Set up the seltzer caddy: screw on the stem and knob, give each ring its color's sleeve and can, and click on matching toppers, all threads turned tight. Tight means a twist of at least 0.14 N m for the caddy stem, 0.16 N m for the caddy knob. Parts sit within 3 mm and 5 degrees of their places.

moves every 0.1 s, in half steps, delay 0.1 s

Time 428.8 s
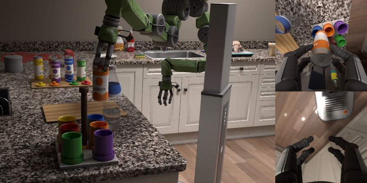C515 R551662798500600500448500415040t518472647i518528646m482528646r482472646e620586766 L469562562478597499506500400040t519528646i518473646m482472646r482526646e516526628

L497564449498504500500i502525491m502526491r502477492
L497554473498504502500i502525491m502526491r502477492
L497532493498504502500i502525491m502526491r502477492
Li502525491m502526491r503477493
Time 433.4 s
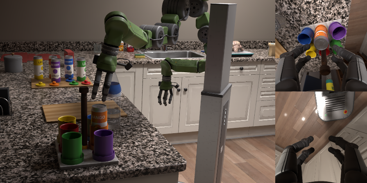C515 R551662798500600500448500415040t518472647i518528646m482528646r482472646e620587766 L468578554477597496510498401060t518538646i518463646m482462646r482538646e515535624

L489364527502484502500
L482376542500486502500
L471402562500492502500
L459434584
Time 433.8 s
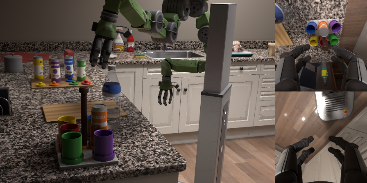C515 R551662798500600501448500415040t518472647i518528646m482528646r482472646e620587766 L464548560476597493523498403060t518538646i518463646m482462646r482538646e513517629

L447470604502502500500
L441496617502504502500
L439512625502504502500
L443518626502506502500
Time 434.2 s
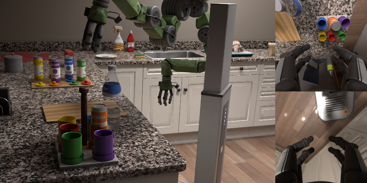C515 R551662798500600501448500415040t518472647i518528646m482528646r482472646e620587766 L455543579475597493522498402060t518538646i518463646m482462646r482538646e511518639

L445522624502506500500
L447526625502508500500
Re500500498 L449528625502508500500e491536561
Re500500498 L449528625504508501500e488540557
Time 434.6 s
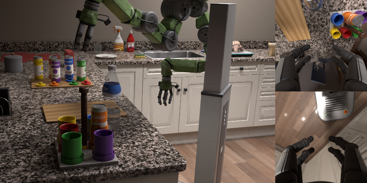C515 R551662798500600501448500415040t518472647i518528646m482528646r482472646e620587766 L443547604474596493518498402060t518538646i518463646m482462646r482538646e509524654

Re500500500 L447528627504510501500e482538554
L443526624502510500500
L442524622502510500500
L438522621502510500500
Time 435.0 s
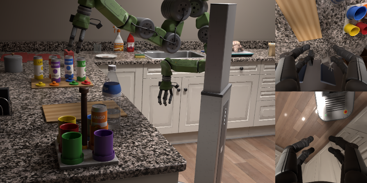C515 R551662798500600500448500415040t518472647i518528646m482528646r482472646e620587766 L431553630473596496512499401060t518538646i518463646m482462646r482538646e506532666

L434520618502510500500
L433518616500508500500
L431516614500508500500
L431518614502506498500
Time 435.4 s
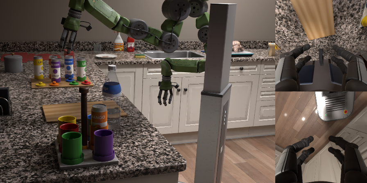C515 R551662798500600500448500415040t518472647i518528646m482528646r482472646e620587766 L417557655473596498506499400060t518538646i518463646m482462646r482538646e499534676

L433520614502506500500
L435524614500504500500
L437528615500504500500
L441534613
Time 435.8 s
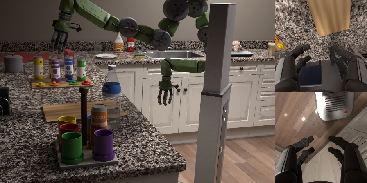C515 R551662798500600500448500415040t518472647i518528646m482528646r482472646e620587766 L402562679475597499502499400060t518538646i518463646m482462646r482538646e489532686

L446544612
L452554611
L459562604
Re500500500 L468562590502498502500e472514544
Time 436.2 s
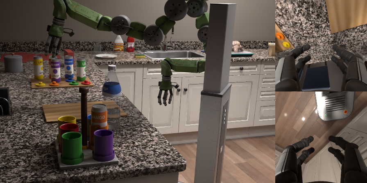C515 R551662798500600500448500415040t518472647i518528646m482528646r482472646e620586766 L389573706476597499501499400060t518538646i518463646m482462646r482538646e478531699

L478554565e482514533
L489538539e490510521
L497518516e496506509
Le500502502
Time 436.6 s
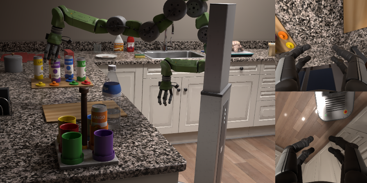C515 R551662798500600500448500415040t518472647i518528646m482528646r482472646e620587766 L385584719476597499501500400060t518538646i518463646m482462646r482538646e475533704

hold
hold
hold
hold
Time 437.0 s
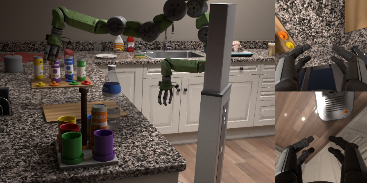C515 R551662798500600500448500415040t518472647i518528646m482528646r482472646e620587766 L385584718475597500501500400060t518538646i518463646m482462646r482538646e476533704

L502500498
hold
hold
hold
B501500497
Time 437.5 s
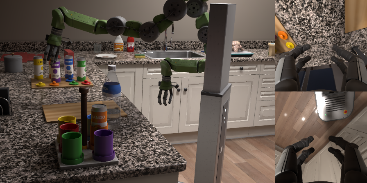C515 R551662798500600500448500415040t518472647i518528646m482528646r482472646e620587766 L384584718475597500501500400060t518538646i518463646m482462646r482538646e476533704

B506500487
B515499470
B523498453
B529497441
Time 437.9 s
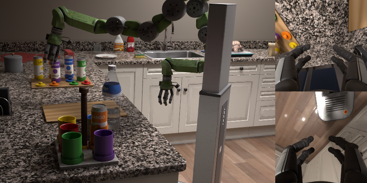C515 R552662801500600501443500418040t518472647i518528646m482528646r482472646e618587766 L382583730475597502496501400060t518538646i518463646m482462646r482538646e469533715

B532496435
B533496433
B531497437
B526498446
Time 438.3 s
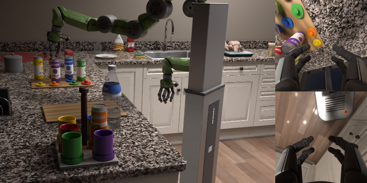C515 R554663815500600500429500430040t518472647i518528646m482528646r482472646e613587766 L373585778476597506477500403060t518538646i518463646m482462646r482538646e458533745

B519498460
B510499478
hold
hold
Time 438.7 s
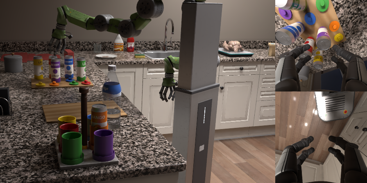C515 R558663821500600500422500438040t518472647i518528646m482528646r482472646e612587766 L374584803477597508467500405060t518538646i518463646m482462646r482538646e455534758

hold
hold
hold
hold
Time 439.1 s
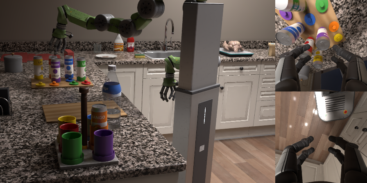C515 R558662820500600501422500437040t518472647i518528646m482528646r482472646e612587766 L374584800476597508468500405060t518538646i518463646m482462646r482538646e455533757

hold
hold
hold
hold
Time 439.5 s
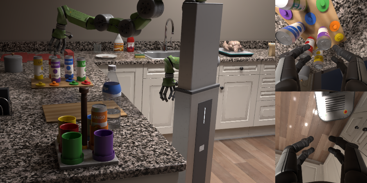C515 R557663821500600500422500437040t518472647i518528646m482528646r482472646e612587767 L374584802476597508467500405060t518538646i518463646m482462646r482538646e455533757

L500512488500498500500
L497526482
L498522486
hold
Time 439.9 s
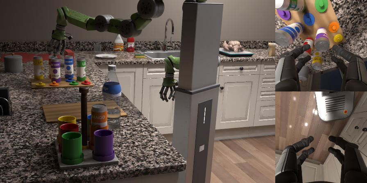C515 R558662821500600500422500437040t518472647i518528646m482528646r482472646e612587767 L374588799477597508468500405060t518538646i518463646m482462646r482538646e455535756

hold
hold
hold
hold
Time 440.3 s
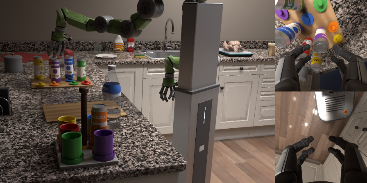C515 R558662821500600500422500437040t518472647i518528646m482528646r482472646e612587766 L373588799476597508468500405060t518538646i518463646m482462646r482538646e455536756

hold
hold
hold
L502514502
L503532504500498500500
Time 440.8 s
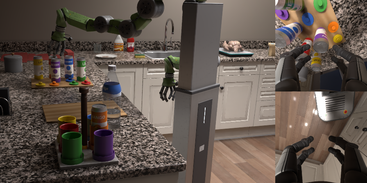C515 R558662821500600500422500437040t518472647i518528646m482528646r482472646e612587767 L373588799476597508468500405060t518538646i518463646m482462646r482538646e455536756

L502546502
L502546500
L502540498
L502530500
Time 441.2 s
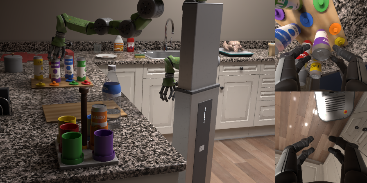C515 R558662821500600500422500437040t518472647i518528646m482528646r482472646e612587767 L373598799477597507469500405060t518538646i518463646m482462646r482538646e455539756

L504516499
hold
hold
Lt500494500i500505500m500505500r500494500
Lt500489500i500511500m500511500r500489500
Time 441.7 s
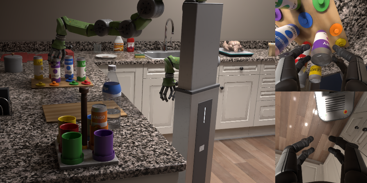C515 R558662821500600500422500437040t518472647i518528646m482528646r482472646e612587766 L373601800477597508469500405060t518538646i518463646m482462646r482538646e455540756

Lt500488500i500512500m500512500r500488500
Lt500499500i500501500m500501500r500499500
Lt500494498i500509498m500510497r500489497
Lt500486495i500521494m500522493r500478493
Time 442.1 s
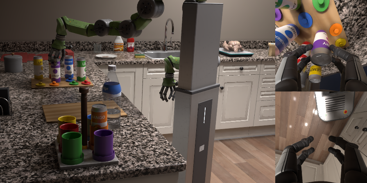C515 R558662821500600500422500437040t518472647i518528646m482528646r482472646e612587767 L373601799477597508469500405045t518530647i518470646m482469647r482532647e455540756

Lt500480493i500528490m500529490r500470490
Lt500482494m500527491
Li500526491
hold
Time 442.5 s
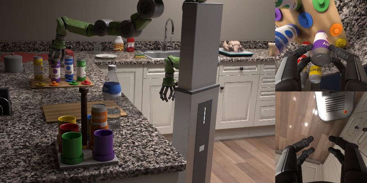C515 R558662821500600500422500437040t518472647i518528646m482528646r482472646e612587767 L373601800477597508469500405039t519528645i518472646m482472646r482529646e455540756

hold
L504468497r500473491
L505438495
L509422480502496502500
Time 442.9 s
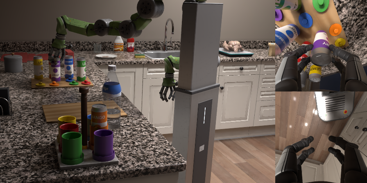C515 R558662821500600500422500437040t518472647i518528646m482528646r482472646e612587766 L373597799477597507469500405039t519528645i518472646m482472646r482529646e455540756

L519428456500492500500
L526446427500488500500
L530466404500484500500
L534486391500482498500
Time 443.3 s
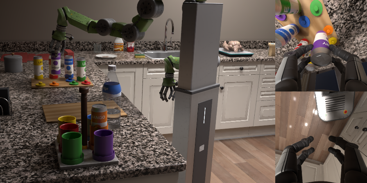C515 R558662821500600500422500437040t518472647i518528646m482528646r482472646e612587766 L377585789476597507475500403039t519528645i518472646m482472646r482529646e459539751

L536494390500482498500
L536504390500480498500
L533510397498480498500
L527516418498484500500
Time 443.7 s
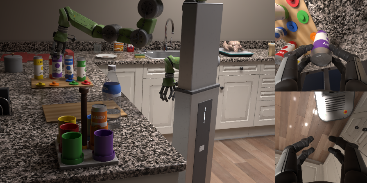C515 R558662820500600500422500437040t518472647i518528646m482528646r482472646e612587766 L383586766476597504489501401039t519528645i518472646m482472646r482529646e468546740

L518518442500488500500
L511512470
hold
L502496500498498500500
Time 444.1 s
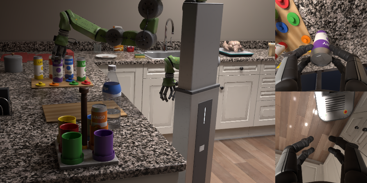C515 R558662820500600500422500437040t518472647i518528646m482528646r482472646e612587767 L386589755476597502496501400039t519528645i518472646m482472646r482529646e473550734

hold
hold
B499500501
Lt499483495i501526491m501526491r501472490 B493502509
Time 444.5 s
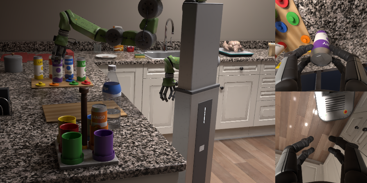C515 R557662821500600500422500437040t518472647i518528646m482528646r482472646e612587767 L386589755476597501497500400039t519528645i518472646m482472646r482529646e473550734

L504494499 B481506524
B467510542
Li501526491m501526491r501473490 B456513556
Li501526491m501526491r501473490 B449515565
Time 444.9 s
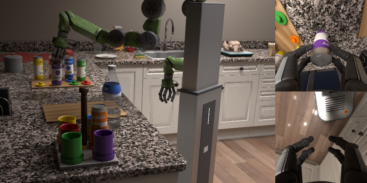C515 R555663812500600500428500431040t518472647i518528646m482528646r482472646e614587763 L390589734476597498505499400039t519527646i518472646m482472646r482529646e477550721

Li501526491m501526491r501473490 B445515569
Li501526491m501526491r501473491 B447514566
Li501526491m501526491r501473491 B454512559
Li501526491m501526491r501473491 B464510547
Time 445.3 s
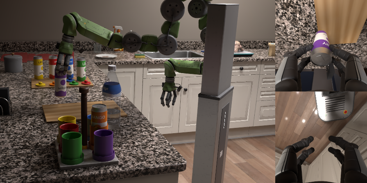C515 R556662786500600501442501418040t518472647i518528646m482528646r482472646e621587752 L409589676476597495524501403039t519527646i518472646m482472646r482529646e495550685

Li501526491m501526491r501473491 B477507531
Li502526491m502526491r502473491 B490503513
Li502526491m502526491r502473491
Li502526491m502526491r502473491
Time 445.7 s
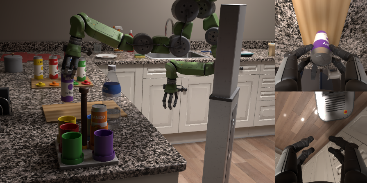C515 R556662779500600501449500414040t518472647i518528646m482528646r482472646e625587748 L419589658477597493532500405039t519527646i518472646m482472646r482529646e506550669

Li502526491m502526491r502473491
Li502526491m502526491r502473491
Li502526491m502526491r502473491
Li502526491m502526491r502473491
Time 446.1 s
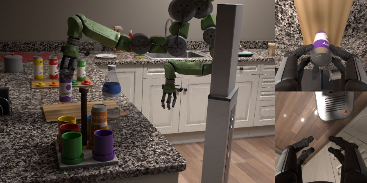C515 R555663780500600500449500414040t518472647i518528646m482528646r482472646e625587748 L417589660477597492531500405039t519527646i518472646m482472646r482529646e506550669

Li502526491m502526491r502473491
Li502526491m502526491r502473491
Li502526491m502526491r502473491
Li502526491m502526491r502473491
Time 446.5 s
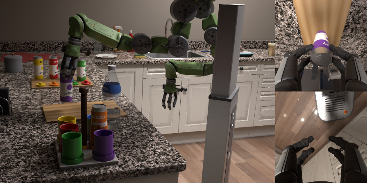C515 R556662779500600500449500414040t518472647i518528646m482528646r482472646e625587748 L418589659477597492532500405039t519527646i518472646m482472646r482529646e506550669

L507486493500498500500i502526491m502526491r502473491
L514468478500496500500i502526491m502526491r502473491
L521448455500490502500i502526491m502526491r502473491
L527432432500484502500i502526491m502526491r502473491
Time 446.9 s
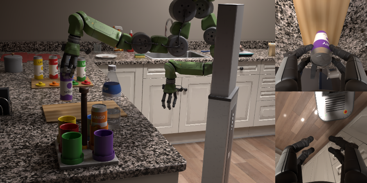C515 R556662780500600500449500414040t518472647i518528646m482528646r482472646e625587748 L419586656477597492534500406039t519527646i518472646m482472646r482529646e506549668

L532422416500480500500t498484495i502526491m502526491r502473491
R502500500 L536418407500478500500i502526491m502526491r502473491
L538420403498474500500i502526491m502526491r502473491
L543426400498472502500i502526491m502526491r502473491
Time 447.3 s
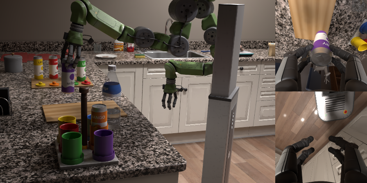C515 R556662779500600500449500414040t518472647i518528646m482528646r482472646e625587748 L426568635478597488550501413039t519528646i518472646m482472646r482529646e508539660

L545428399498472502500i502526491m502526491r502473491e501468462
L545432399498472502500i502526491m502526491r502473491e496472457
L546436397498472500500i502526491m502526491r502473491
L548438393498470500500i502526491m502526491r502473491
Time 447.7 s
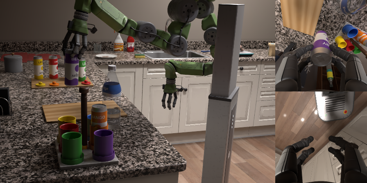C515 R556662779500600500449500414040t518472647i518528646m482528646r482472646e625587748 L434556616480596483564500423039t519528646i518472646m482472646r482529646e508535654

L548440393498470502500i502526491m502526491r502473491
L550442393498470502500i502526491m502526491r502473491
L552446394498470500500i502526491m502526491r502473491
L555450392498470500500i502526491m502526491r502473491
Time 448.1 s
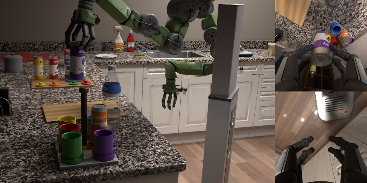C515 R556662779500600500449500414040t518472647i518528646m482528646r482472646e625587748 L445544590484596479581500441039t519528646i518472646m482472646r482529646e509523641

L557454393500472500500i502526491m502526491r502473491
L559456393500472500500i502526491m502526491r502473491
L559460393500472500500i502526491m502526491r502473491
L561466391500472500500i502526491m502526491r502473491e505472432
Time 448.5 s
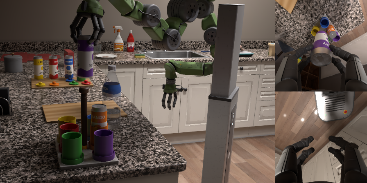C515 R556662779500600500449500414040t518472647i518528646m482528646r482472646e625587748 L455536569489597477590500457039t519528646i518472646m482472646r482529646e510515632

L563478390500472500500i502526491m503526491r502473491e503488427
L563492394500474500500i503526491m503526491r503473491e507492428
Re500498502 L554516404500478500500i503526491m503526491r503473491e511498439
L543548421500482500500i503526491m503526491r503473491e512518456
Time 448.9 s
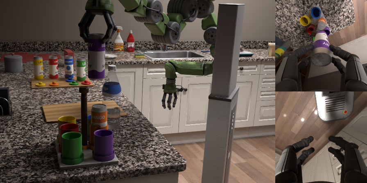C515 R556662779500600500449500414040t518472647i518528646m482528646r482472646e625586748 L467533546494597477597500475039t519528646i518472646m482472646r482529646e511510617

L531582443500486500500i503526490m503526491r503473490e510546469
L519608463498490500500i503526490m503526491r503473490
L510622479498494500500i503526491m503526491r503473491
L504620491i503526491m503526491r503473491
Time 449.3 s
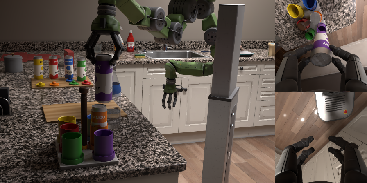C515 R556662779500600501449500414040t518472647i518528646m482528646r482472646e625587747 L474555534497597478599500485039t519528646i518472646m482472646r482529646e514522609

L500604498500500500500i503526491m503526491r503473491
L502580502500500500500i503526491m503526491r503473491
L501548504i503526490m503526491r503473490
Li503526490m503526491r503473490
